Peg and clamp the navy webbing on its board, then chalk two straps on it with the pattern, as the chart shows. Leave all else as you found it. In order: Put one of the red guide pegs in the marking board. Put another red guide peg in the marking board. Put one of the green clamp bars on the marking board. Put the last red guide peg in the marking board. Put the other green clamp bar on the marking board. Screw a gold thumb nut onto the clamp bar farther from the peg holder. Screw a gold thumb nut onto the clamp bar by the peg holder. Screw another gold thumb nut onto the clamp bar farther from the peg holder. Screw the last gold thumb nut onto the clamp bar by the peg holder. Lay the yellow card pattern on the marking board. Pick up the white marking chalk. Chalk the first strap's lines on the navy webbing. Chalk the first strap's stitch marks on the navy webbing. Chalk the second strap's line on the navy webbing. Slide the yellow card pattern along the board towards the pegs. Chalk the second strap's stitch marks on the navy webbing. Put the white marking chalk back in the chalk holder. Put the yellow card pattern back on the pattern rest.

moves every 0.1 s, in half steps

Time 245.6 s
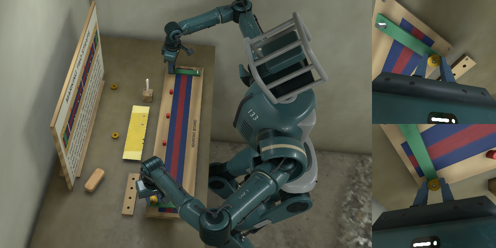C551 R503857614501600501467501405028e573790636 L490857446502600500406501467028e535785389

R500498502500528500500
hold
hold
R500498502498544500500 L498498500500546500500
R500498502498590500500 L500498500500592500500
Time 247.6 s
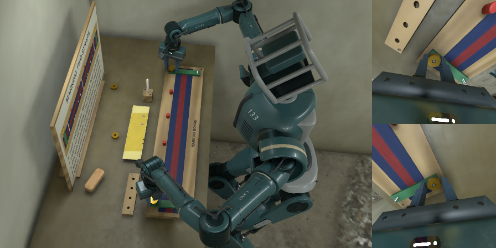C551 R503857614501600500402501522037e573791636 L490858445501600499596499529027e535787388

R500500500500386500500 L498496502502616500500e500500500
R500500500500384500500 L499496504502616500500
R500500500500386500500 L499496504502614498500
R500500500500386500500 L501496504502616498500e500498500
R500500500500386500500e500496498 L500496502502616498500
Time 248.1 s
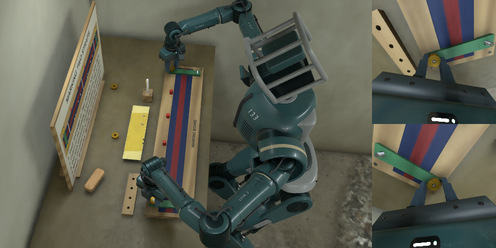C551 R503857614501600501424501436037e573791636 L490858445501600499581499441027e535788388

R500500500500384500500 L500496502502616500500
R500500500500384500500 L500496502502616500500
R500500502500386500500 L500496502502616500500
R500500502500386500500 L500496502502614498500e498498502
R500500500500384500500e502496500 L502496502502616498500
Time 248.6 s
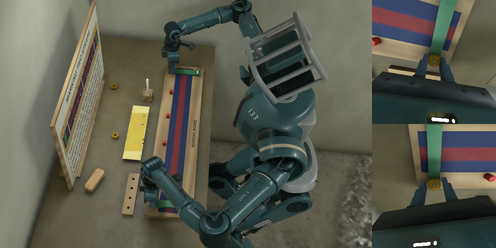C551 R503857614501600501525501403037e572791636 L490858446501600499481500402027e535788388

R502500500500384500500 L502496500502608500511
R500500500498384500500 L500496500502570500500
R502502500498384500500 L500498500500520500500
R500500500500386500500 L500502500500460500500
R500500500500386500500 L500504500500412500500
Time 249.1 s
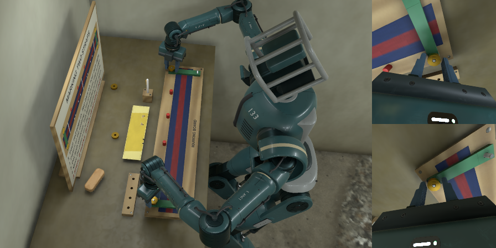C551 R503858614501600501596499472037e573791636 L490857446501600500444500417038e535788388

R500498500500386500500 L502502500500390500500
R500500500500384500500 L500500500500384500500e498500502
R500500500500386500500 L500498500500386500500
R500500500500386500500e500502498 L500498500500386500500e500494502
R500500500500386500500e500490500 L502500500500386500500e500494502
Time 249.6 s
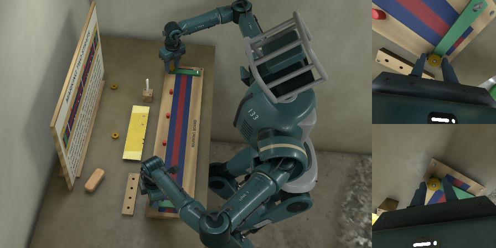C551 R503857614501600501574499567037e573791636 L490857446501600500541499409038e535788388

R500500500500384500500 L500500500500386500500
R500498500500384500500 L500500500500384500500
R500500500500392500479 L500502500500384500500e498500502
R500500500500430500500 L500500500500386500500
R500500500500476500500 L500500500500384500500
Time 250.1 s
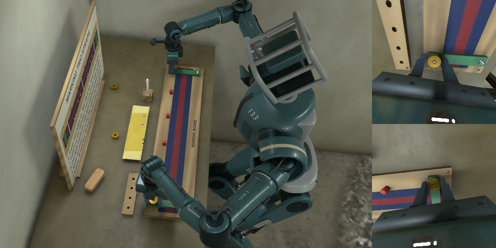C551 R503857614501600501492500600028e573791636 L490857446501600500599499487038e535788388

R500500502500538500500 L500500500500384500500e498496502
R500500500500586500500e500494500 L500500500500386500500e499494504
R500500502500612500500 L500498500500386500500
R500500500500616500500 L500500500500386500500
R500500500500616500500 L500500500500384500500e498498502
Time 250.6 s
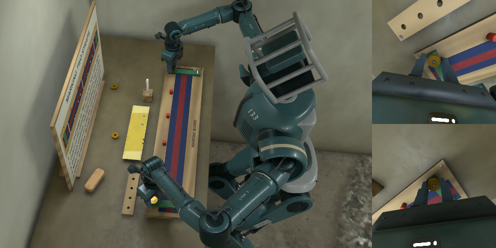C551 R503857614501600501549499587027e573790636 L490857446501600500570500571038e535788388

R500500500500614500500 L500500500500386500500
R500500500500616500500 L500500500500384500500
R500500500500616500500 L500500500500386500500e498496502
R500500500500616500500 L500500500500384500500
R500500500500614500500e500496498 L500500500500386500500
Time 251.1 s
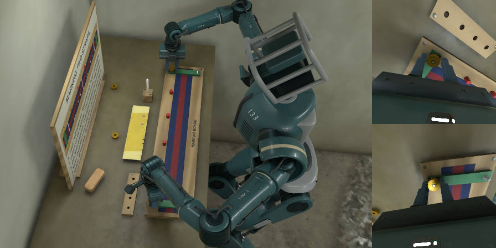C551 R503858614501600501600499493027e573791636 L490857446501600500466501594038e535787388

R500500500500616500500 L500500500500386500500
R500500500500616500500 L500500500500384500500
R500498500500614500500 L500500500500386500500e498496502
R500498500500616500500 L500500500500384500500
R500498500500616500500 L500498500500384500500
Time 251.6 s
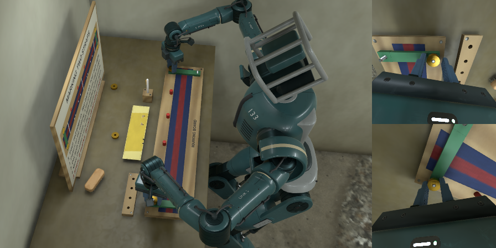C551 R503858614501600501545500411027e573791636 L490857446501600500402501519038e535786389

R500498500500614500500 L502500500500394500479e502496500
R500498500500614500500e502496498 L500500500500430500500
R500498502500608500500 L500500500500470500500e500498500
R500498500500572500500 L498498500
hold
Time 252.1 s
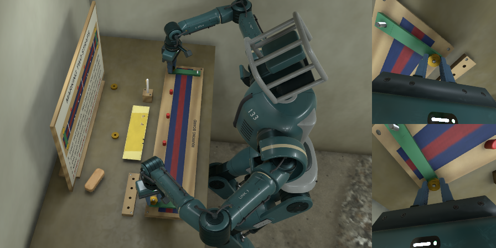C551 R503858614501600501458501409027e573791636 L490857446502600500406502467027e535786389

L498498500500500502500
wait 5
R500496502
hold
hold
R500496502500546500500 L500498500500546500500
R500496502498592500500 L500500500500592500500
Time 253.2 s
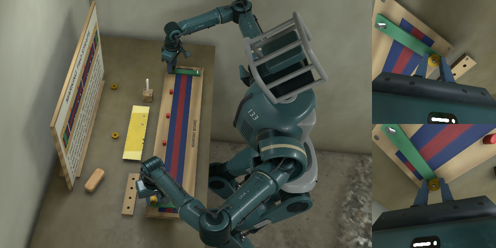C551 R503858614501600501455501411027e573791636 L490857446502600500405501469027e535786388

R500496502500616500500e502496498 L500500500500614500500
R500496502500616500500 L500498500500614500500
R500496502500618500500 L500498500502616500500e498498502
R500496502500618500500 L498498500502618500500
R500496502500618500500 L498498500502618500500
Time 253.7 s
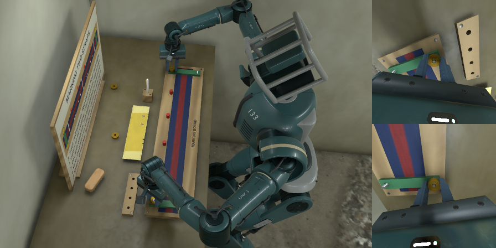C551 R503858614501600500400501500027e573791636 L491858446502600500429501571027e535787388

R500496502500618500500 L498498500502618500500e498500502
R500496502500618498500e500496498 L498498500502618500500
R502496502500608498511 L498498500502616502500
R502496502500570500500 L498498500502616502500
R502498500500520500500 L498498500502616500500
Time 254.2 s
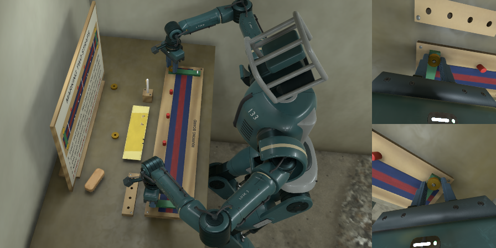C551 R503857614500600500439500579038e573790636 L491858446501600499524500597027e535787388

R500502500500458498500 L498498502502616500500e498500502
R500502500502412498500 L498498502502616500500
R500502500500388500500 L498498502502616500500
R500500500500386500500e500494500 L498498502502614500500e502500502
R500500500500384500500 L498498502502616500500
